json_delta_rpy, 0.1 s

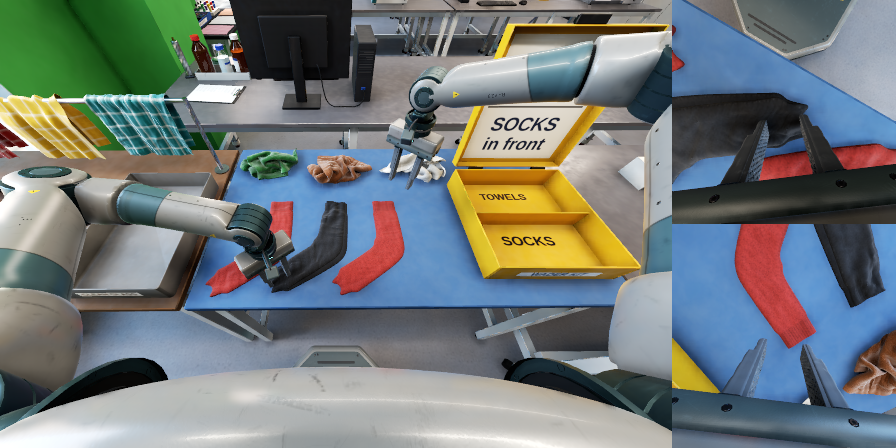R 635 -198 172, 1 0 -100, 65 76 1, 48. L 382 169 28, -1 0 -100, -61 79 0, 45. Base. Head 0 54. Camera 129 0 651, 58 0 -82, 0 -100 0

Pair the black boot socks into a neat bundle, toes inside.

{"left": {"position": {"x": 0.1, "y": 0.0, "z": -1.7}}}
